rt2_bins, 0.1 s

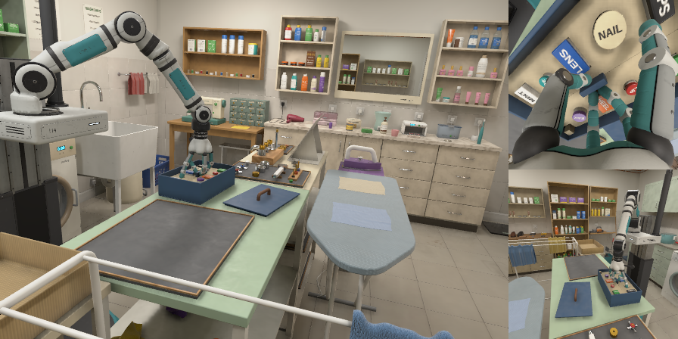R 456 421 84, -1 3 -100, 100 -9 -1, 18, tips 0 -18 146, 94 -30 143, 10 13 146, -9 13 145, -93 -30 144. Base. Camera 1086 -906 519, -27 92 -27, 95 30 7

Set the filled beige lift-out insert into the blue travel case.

0 128 128 129 128 128 128 217 128 128 128 130 127 126 128 128 128 128 128 128 125 127 126 128 128 128
